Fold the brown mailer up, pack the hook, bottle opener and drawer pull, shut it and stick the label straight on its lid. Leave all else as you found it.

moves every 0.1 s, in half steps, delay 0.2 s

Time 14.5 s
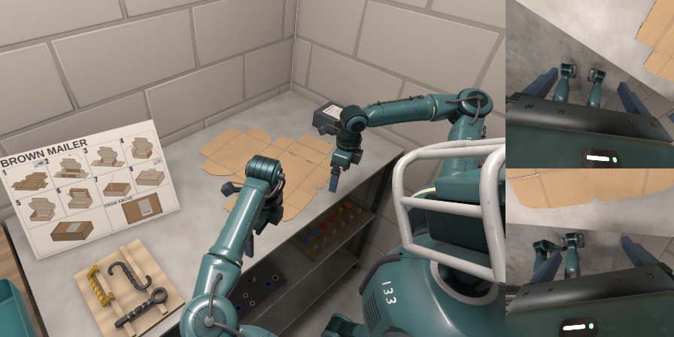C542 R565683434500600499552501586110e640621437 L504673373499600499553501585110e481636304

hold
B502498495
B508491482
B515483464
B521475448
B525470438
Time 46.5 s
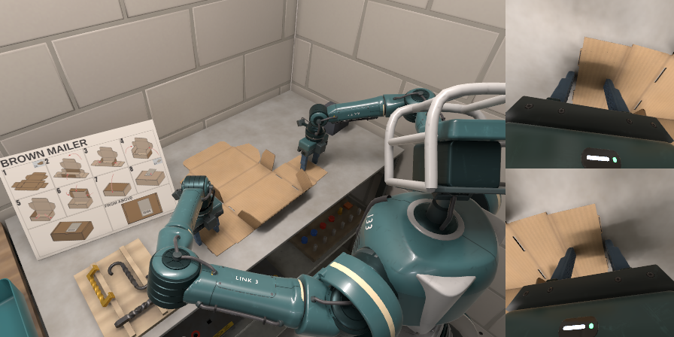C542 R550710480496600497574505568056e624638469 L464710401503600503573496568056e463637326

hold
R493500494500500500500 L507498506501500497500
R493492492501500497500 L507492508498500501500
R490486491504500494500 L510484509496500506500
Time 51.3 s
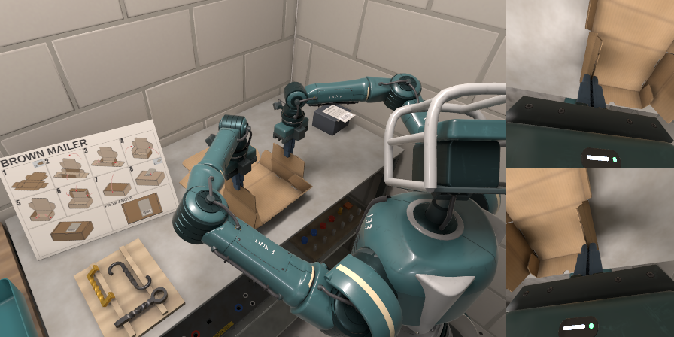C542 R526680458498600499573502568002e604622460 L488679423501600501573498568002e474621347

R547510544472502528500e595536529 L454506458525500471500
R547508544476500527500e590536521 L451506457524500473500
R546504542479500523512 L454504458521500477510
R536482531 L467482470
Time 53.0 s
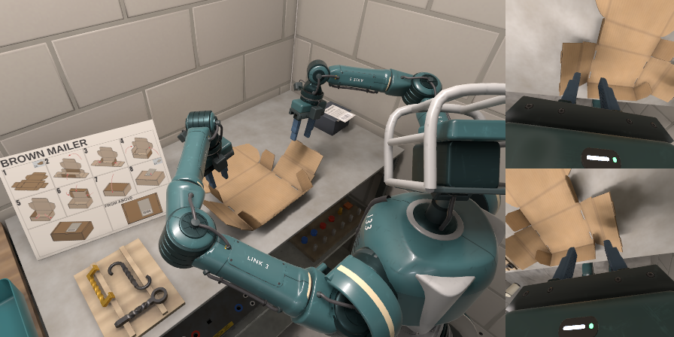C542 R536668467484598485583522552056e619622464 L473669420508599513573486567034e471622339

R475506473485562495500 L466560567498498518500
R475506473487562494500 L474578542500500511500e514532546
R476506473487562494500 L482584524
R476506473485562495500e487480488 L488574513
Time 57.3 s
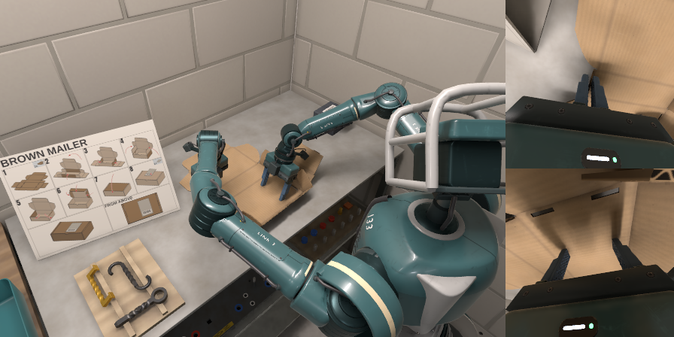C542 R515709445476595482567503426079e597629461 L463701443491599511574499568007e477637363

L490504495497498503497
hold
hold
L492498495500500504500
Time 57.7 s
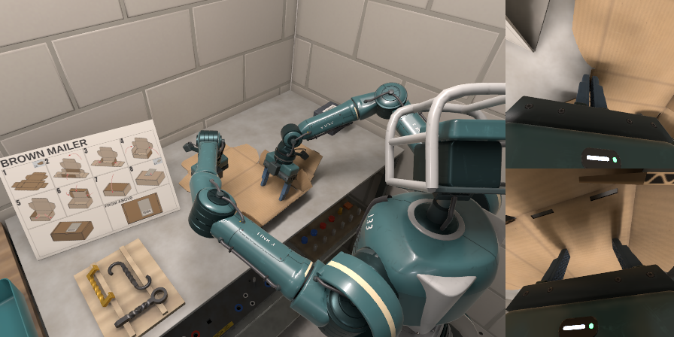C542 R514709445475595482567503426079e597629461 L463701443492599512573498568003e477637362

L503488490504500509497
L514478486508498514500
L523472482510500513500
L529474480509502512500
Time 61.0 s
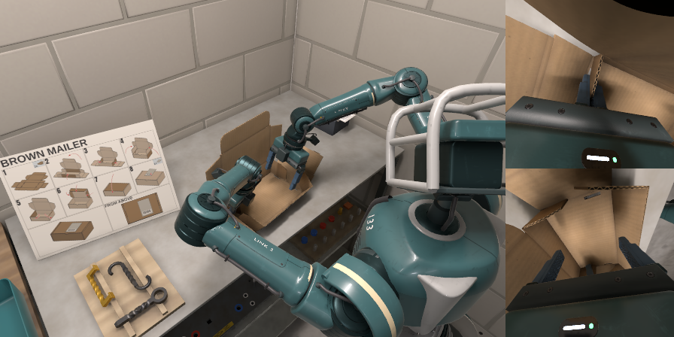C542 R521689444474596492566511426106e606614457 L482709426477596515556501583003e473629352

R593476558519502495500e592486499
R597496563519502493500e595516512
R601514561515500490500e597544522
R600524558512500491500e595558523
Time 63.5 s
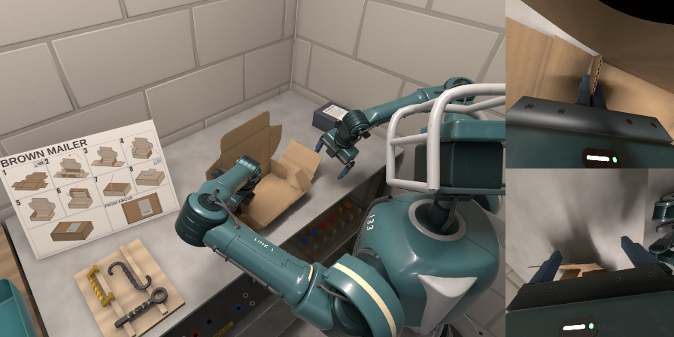C542 R560694461481594527556533424110e641624463 L482709426477596515557501582003e473629352

R425496456511528506500e383462487
R429496467507522506500
R434496479503514507500
R440498493500506506500
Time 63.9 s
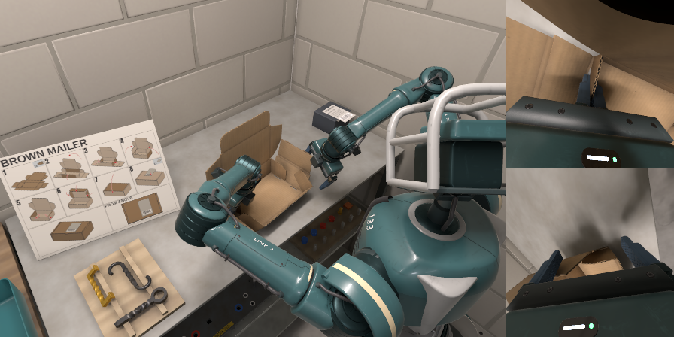C542 R547692452481590539539544419110e624617462 L482709426477596515556501583003e473629352

R442500505497502508500
R440502512495498510500
R441504514494494513500
R444506498490484513500
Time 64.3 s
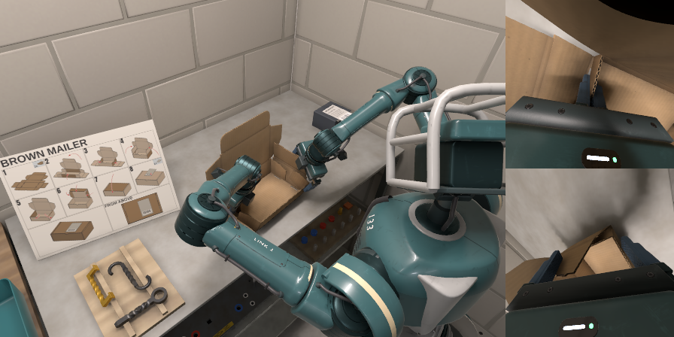C542 R536691450478589540532545417110e611617460 L482709426477596515556501583003e473629352

R446510482487474510500
R450514481482466503500
R457518484476462494500
R469524493473464485500
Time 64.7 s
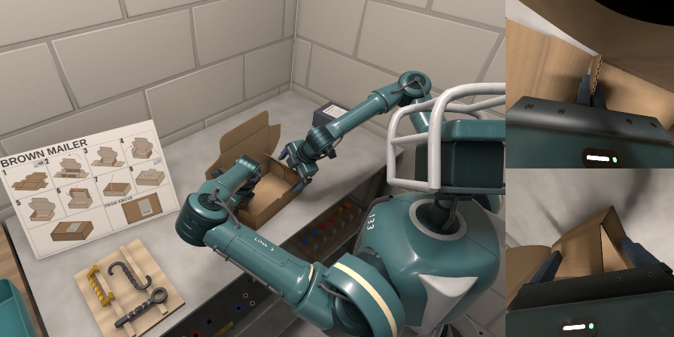C542 R526692449468590530541541419110e609620461 L482709427477596514556501583003e473629352

R480530499474470478500
R491538505475480469500
R499544509477488464500
R506554515488494468500
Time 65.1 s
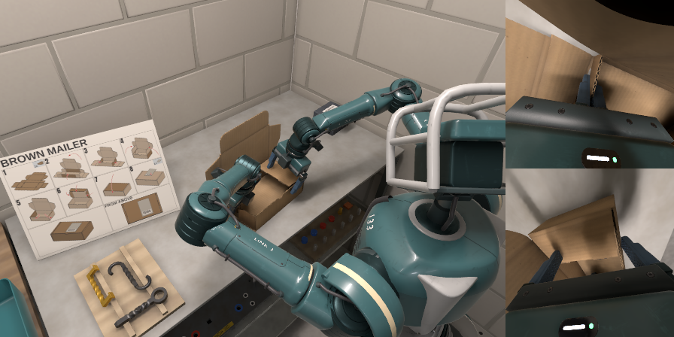C542 R521696446476597506563520425110e606627463 L482709427477596514556501583003e473629352

R511556517497498475500e467516492
R510540513e481508495
R504518509500500494500
hold
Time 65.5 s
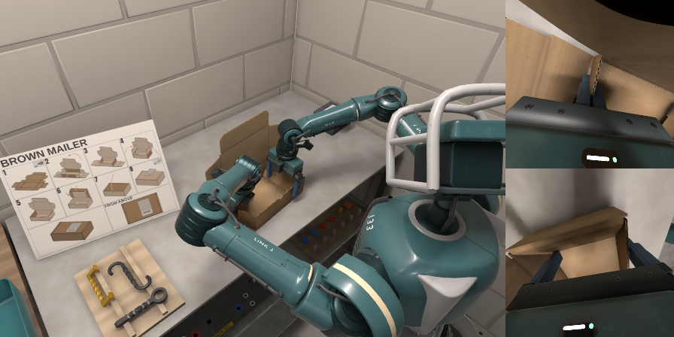C542 R523705448496600497568501427110e597632462 L482709427477596514556501583003e473629352

R498504505
R500506504502496499500
R515508505503476497500
R533510507504454494500
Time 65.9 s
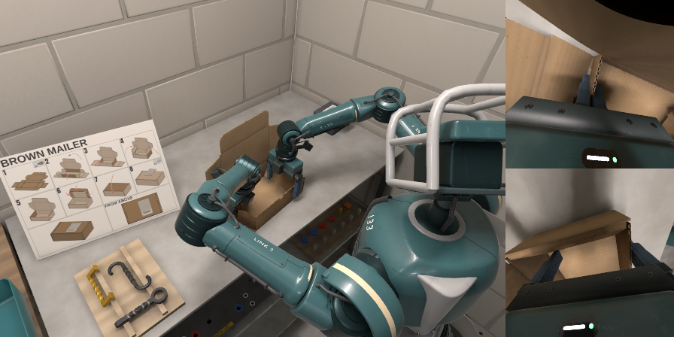C542 R523705448497600498569500427110e597633462 L482709427477596514556501583003e473629352

R537508511503442497500
R530506516501440497500
R522506519501440497500
R518506523501440497500
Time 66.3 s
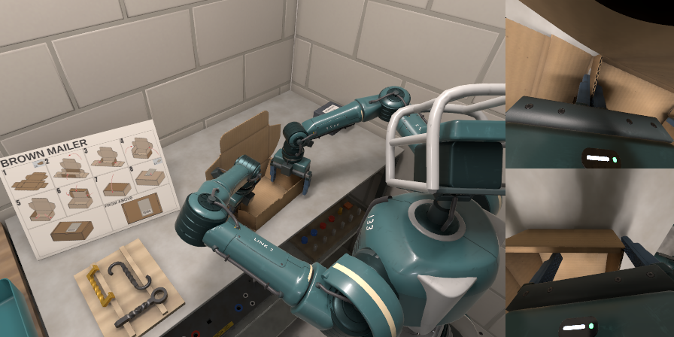C542 R530706450499600500592501460110e602634464 L482709427477596514556501583003e473629352

R511504528499440498500
R504504533499440498494e510506505
R499506535502440499500e505504502
R494506534504440499500
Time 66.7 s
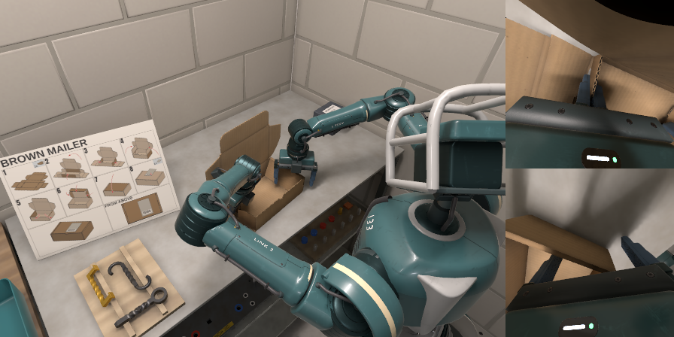C542 R533706454499600500600501498110e606635466 L482709427477596514556501583003e473629352

R488506535507440502500
R481506533510440503500
R479506534512440504500
R477506530512444504486
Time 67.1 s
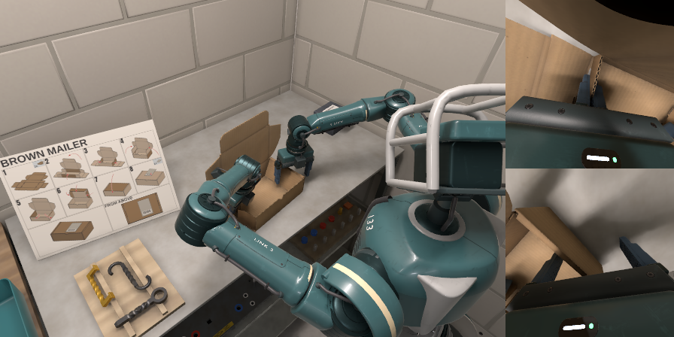C542 R532706460497600503591502542104e607637466 L482709427477596514556501583003e473629352

R481508516511466506500
R482508503512488508475
R483506496513500510500
R481504496513500512479
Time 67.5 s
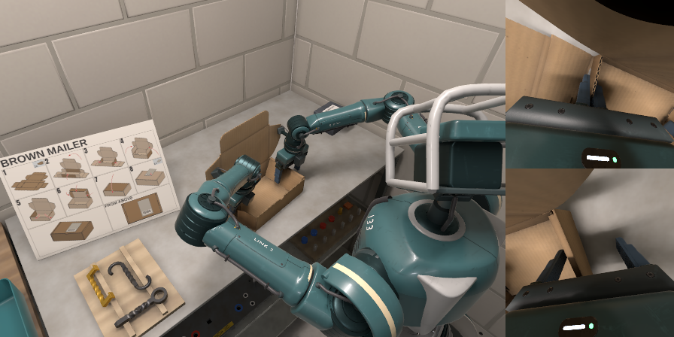C542 R528707464490599509573501568088e606638467 L482709427477596514556501583003e473629352

R482504498513500510500
R483504500510500509480
R484504502507500508500e497490497
R484506504507500506482
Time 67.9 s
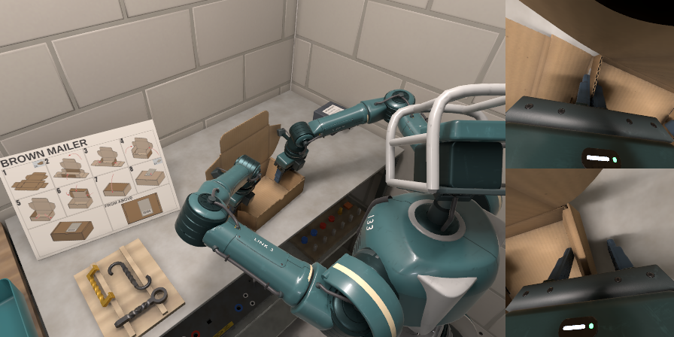C542 R525707463482597519573500569058e607637467 L482709427477596514556501583003e473629352

R487506505507502506500
R488504509507502506484
R494504513507500506500
R501504519508502505471
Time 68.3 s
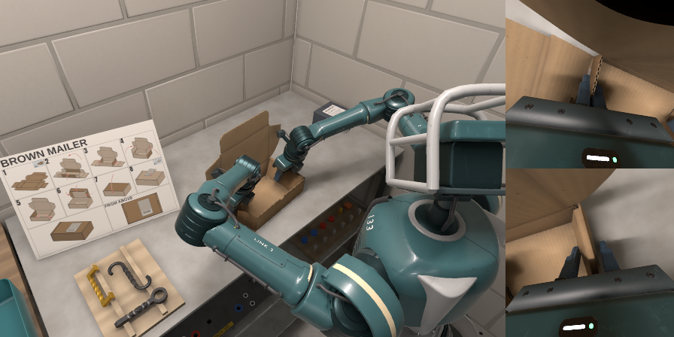C542 R522707462477594523573501569033e606636466 L482709427477596514556501583003e473629352

R501502519
R502502516
R497502510
hold
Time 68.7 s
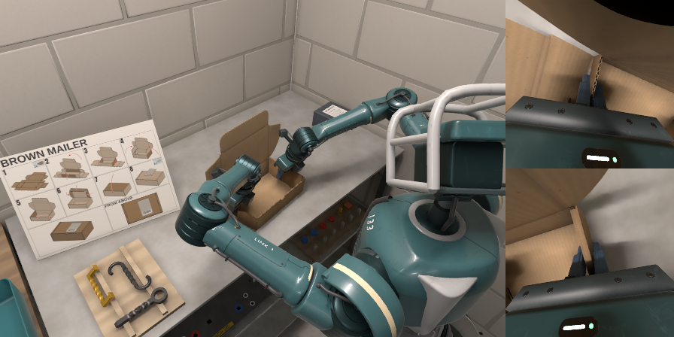C542 R523706464473593526573502569010e608636466 L482709427477596514555501583003e473629352

R494502507
R494502507
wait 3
R494504507500504500508
hold
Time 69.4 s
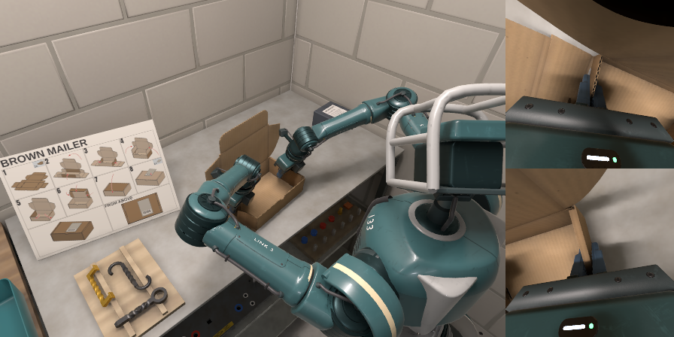C542 R523706464473593527572501569010e608635466 L482709427477596515555500583003e473629352

hold
R494504507502502499500
R493512509512502508500
R489522511522502517500
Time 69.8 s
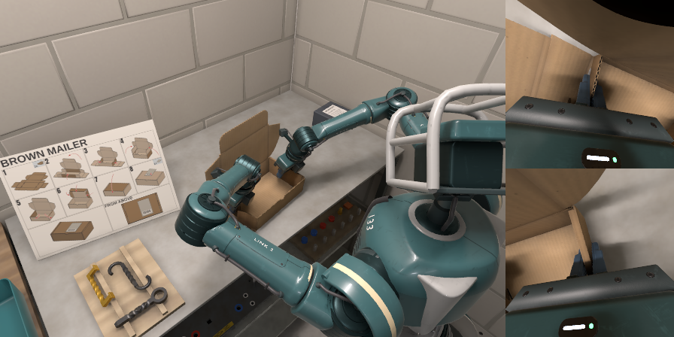C542 R523706464473593527573501569011e608635466 L482709427477596515555500583003e473629352

R491528510519502516508
R494534507512502508500
R497538503508502503500
R496538501505502502500
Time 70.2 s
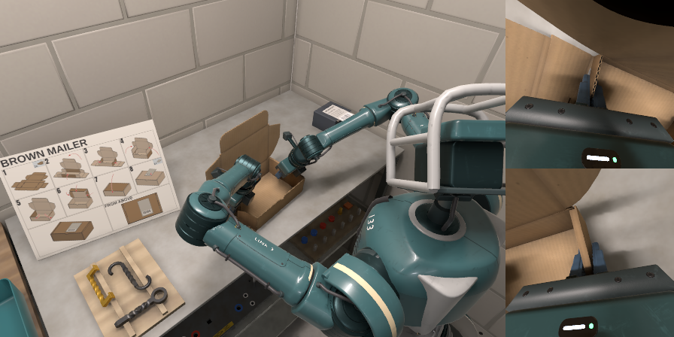C542 R522708465464586537572501569012e609636467 L482709427477596514555501583003e473629352

R498538501
R498538501
hold
hold
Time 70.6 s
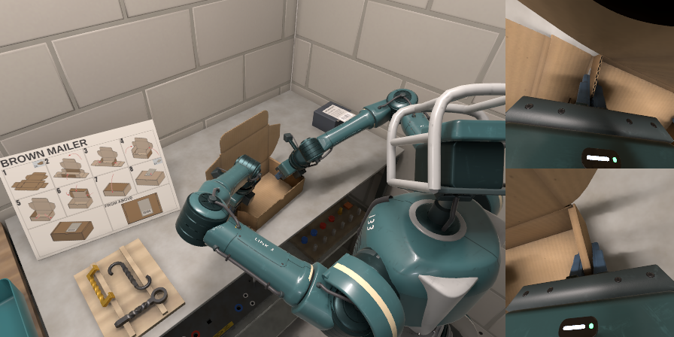C542 R521709465462585537572502569012e609637467 L482709427477596514555501583003e473629353

L502536499497506493510
L502524499
L500514500
L497504497
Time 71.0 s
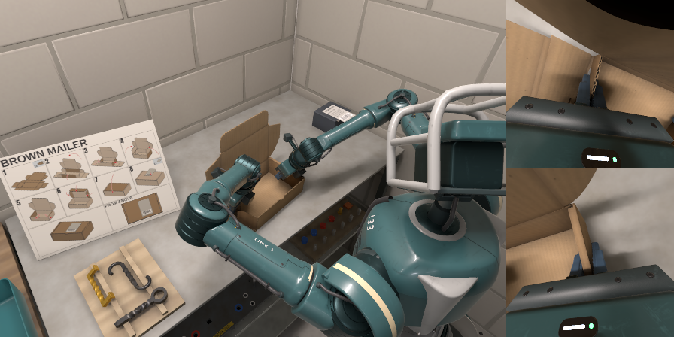C542 R522709465463585537572502569011e609637467 L482709427478596515557500582010e473629352

L497502497
L495500498500500500508
L492484497e501484491
L488464492498502501500e502474482
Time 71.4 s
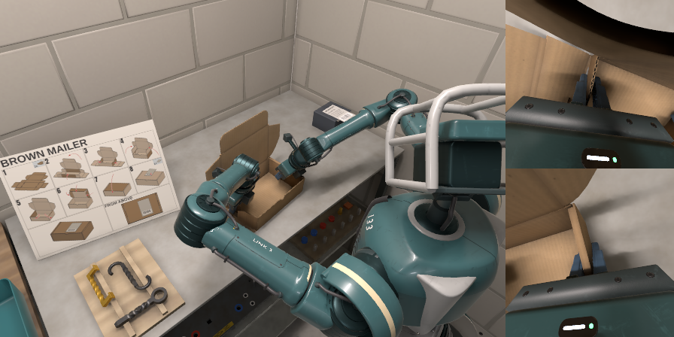C542 R521709465463585537572502569011e609637467 L483709427480597515558499582016e473630352

L496442489501512502500
L501430487504522505480
L497424482506526504500
L491426476507522502500
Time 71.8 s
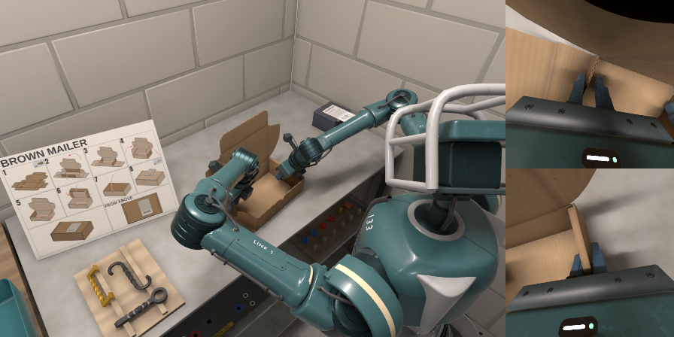C542 R521709465463585537572502569011e609637467 L482699425479596517562500578019e473625348

L474430461506514493500
L459434449506508487500
L448438443506504483500e483506408
L449446445504502481500e490508418
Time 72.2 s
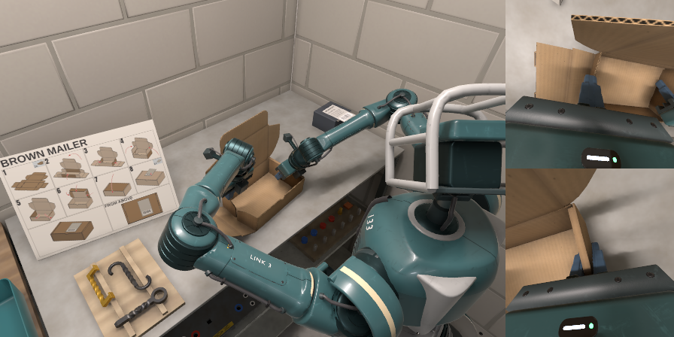C542 R521709465463585537572502569011e609637467 L479683417483596524572495569000e470621334

L465468466
L485492489500500496500
hold
hold
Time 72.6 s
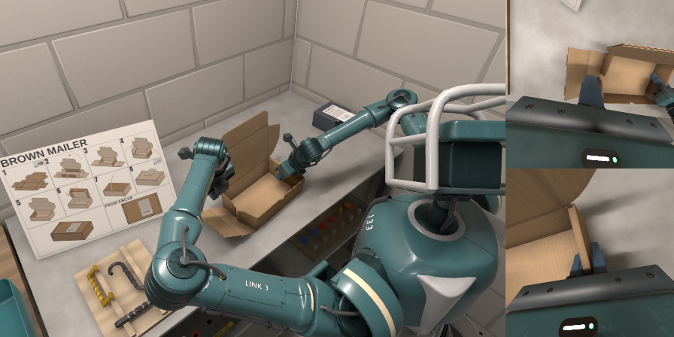C542 R521709465463585537572502569011e609637467 L471673407493596527573486567000e468622318

L498504505
hold
L485514489502498495500
L463536461508496488500
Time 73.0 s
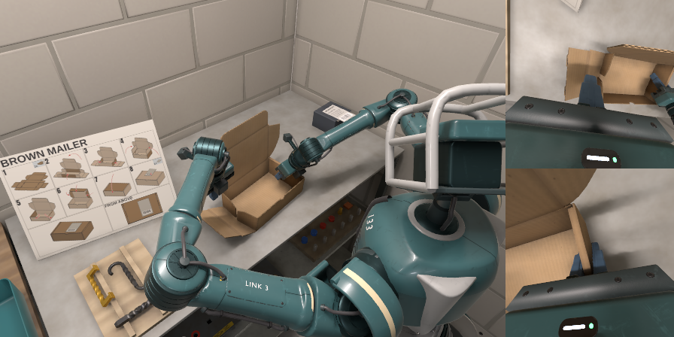C542 R521709465463585537572502569011e609637467 L471673407493596527572486568000e468622318

L444552440512496482500
L440556435514496480500
L452564448515496479500
L471582469515496479500e502552445
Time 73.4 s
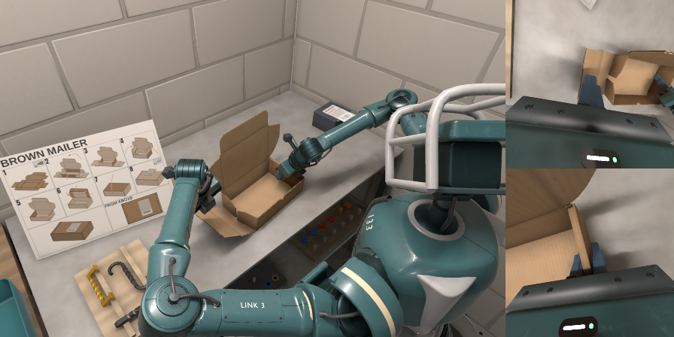C542 R521709465463585537572502569011e609637467 L463680398501594534569475568000e466630307

L497576499514498482500e501532474
L522548530512498487500
L539516551508500493512
L546492557503500497500
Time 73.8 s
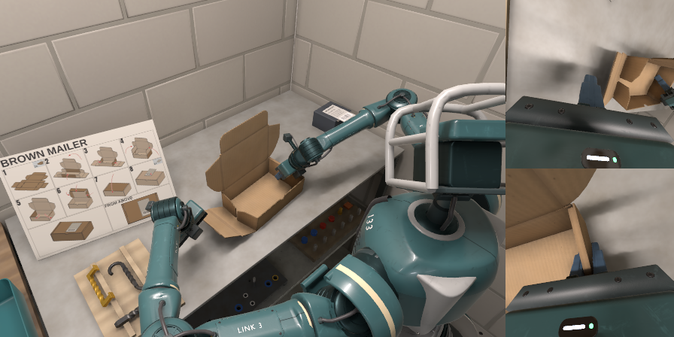C542 R521709465463585537572502569011e609637467 L460694393513589544563458565000e466641296

L544474554498500501536
L543468550492500507500
L539472545482500515540e503448568
L534478538476500520534e509440578
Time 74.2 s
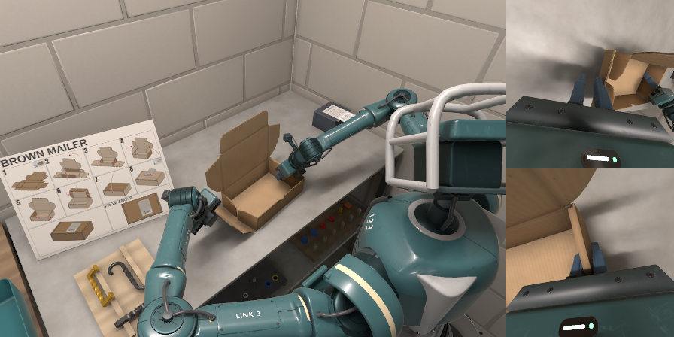C542 R521709465463585537572502569011e609637467 L469691404514588546562456565021e464639303

L525484531471500524540e516440580
L519476527473500525536
L522484530475500525500
L523500538478500521500
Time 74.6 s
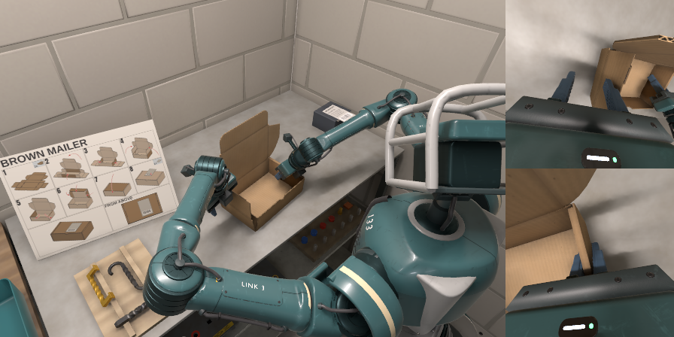C542 R521709465463585537572502569011e609637467 L476685411500595530567478571058e466627318

L525518542482500515500
L522532541489500511500
R499536503 L518544534
L514554525
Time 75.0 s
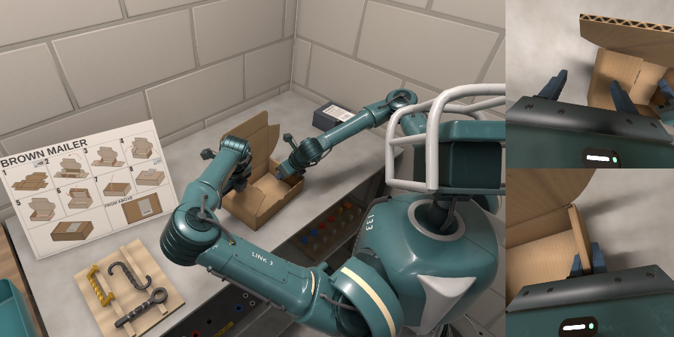C542 R521709465463585537572502569011e609637467 L481685418486598515569498572080e471619336

L508560514
L500562504e497518514
L492562495
L484560487
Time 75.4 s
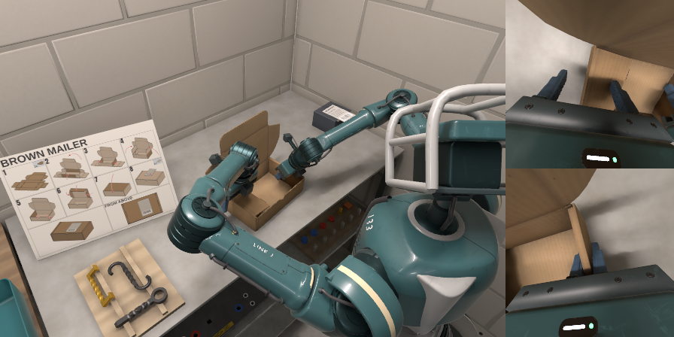C542 R521709465463585537572502569011e609637467 L484696422485598515569500572080e472622344

L484552491501500502482
L489530504505500509500
L497512514509500512469
L498504516508500510500
